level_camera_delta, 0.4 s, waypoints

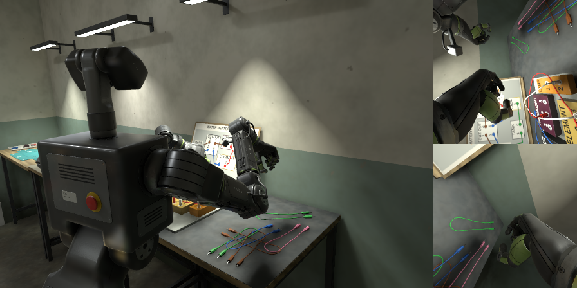R 196 353 1081, 31 90 -31, 64 4 77, 12, tips 17 28 107, 17 66 107, 7 43 74, -10 41 67, -21 39 60. L -86 351 1183, 10 77 63, -99 1 15, 12, tips 17 -28 107, 17 -66 108, 6 -43 74, -10 -40 67, -22 -39 59. Base. Camera 564, -1 21 98, 100 4 0

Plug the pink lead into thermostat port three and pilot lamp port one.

R507512488509550513501t500499500i500500500m500500500r500500499l500500500 L499500501500500500501t501501500i500500500m500500500r500500500l500500500 B500500500
